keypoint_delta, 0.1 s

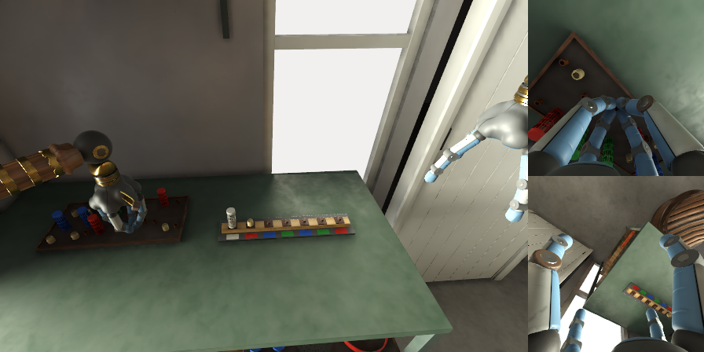R 498 358 458, 0 100 0, -99 0 10, 195, tips 0 -110 179, 109 0 179, 0 109 179, -109 0 179. L -418 606 541, 0 100 0, 15 0 -99, 7, tips 0 13 179, 12 0 180, 0 -13 178, -14 0 180. Base. Camera 672, 0 61 79, 100 0 0

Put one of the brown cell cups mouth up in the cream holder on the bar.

R500500500501501500501501500 L552484505501500507499500494t500492495i486501492m500511494r514500492 B500500500
